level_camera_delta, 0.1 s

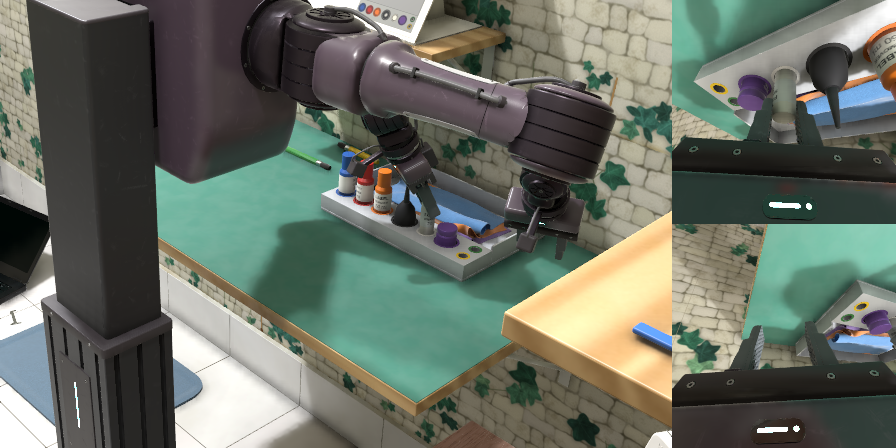R 362 731 1305, 18 86 47, -94 0 35, 47. L 204 764 1496, 45 88 12, -25 0 97, 24. Base. Camera 852, 2 48 88, 100 -5 0

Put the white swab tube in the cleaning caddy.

R500500500 L500504500500500500490
